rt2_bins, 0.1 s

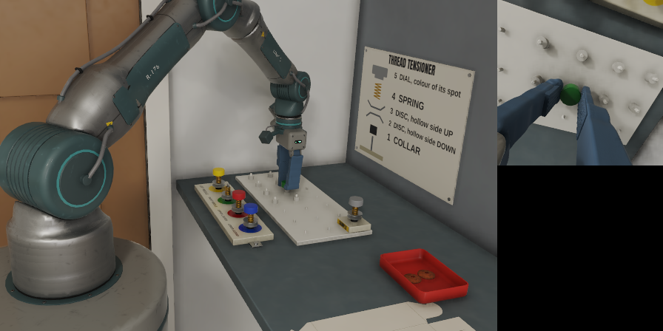R 665 -174 32, 0 0 -100, 76 65 0, 27. Base. Camera -549 -507 517, 89 32 -33, 34 -94 2

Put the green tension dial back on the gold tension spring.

0 128 128 129 128 128 128 253 128 128 128
